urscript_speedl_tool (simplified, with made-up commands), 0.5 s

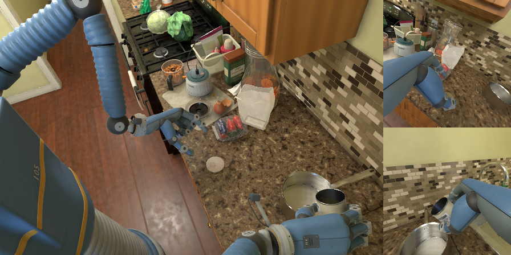R 318 823 334, 52 63 57, 85 -40 -34, 72, tips 27 24 198, 37 121 200, 7 123 199, -21 121 194. L -95 846 669, 69 62 -37, -47 0 -88, 66, tips 26 -12 198, 27 -138 200, 11 -70 120, -18 -64 106. Camera 1914, -10 75 65, 99 13 0

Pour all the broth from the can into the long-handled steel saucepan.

right: speedl(in_tool([-0.009, -0.011, 0.014, -0.10, -0.37, -0.34]), a=5)
right: rq_move(161)
right: set_thumb([-0.001, 0.004, 0.000])
right: set_index([0.000, -0.005, -0.002])
right: set_middle([0.000, -0.003, -0.001])
right: set_ring([-0.002, -0.004, -0.002])
left: speedl(in_tool([0.000, 0.000, 0.000, 0.00, 0.00, 0.00]), a=5)
left: rq_move(145)
left: set_thumb([0.000, 0.000, 0.000])
left: set_index([0.000, 0.000, 0.000])
left: set_middle([0.000, 0.000, 0.000])
left: set_ring([0.000, 0.000, 0.000])
